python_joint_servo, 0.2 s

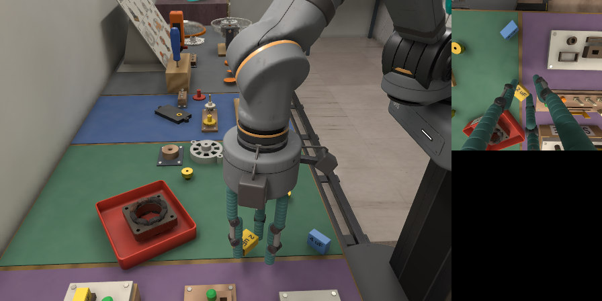R joints -28 -7 35 101 -13 51 -22, 509 293 56, 0 0 -100, -69 72 0, 42. Torso joints 702. Base. Camera 569 663 489, -3 -83 -56, -100 4 -1
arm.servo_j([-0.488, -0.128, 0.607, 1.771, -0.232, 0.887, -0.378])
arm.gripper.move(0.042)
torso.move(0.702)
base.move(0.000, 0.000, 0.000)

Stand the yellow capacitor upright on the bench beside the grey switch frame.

arm.servo_j([-0.423, -0.218, 0.613, 1.760, -0.233, 0.894, -0.828])
arm.gripper.move(0.037)
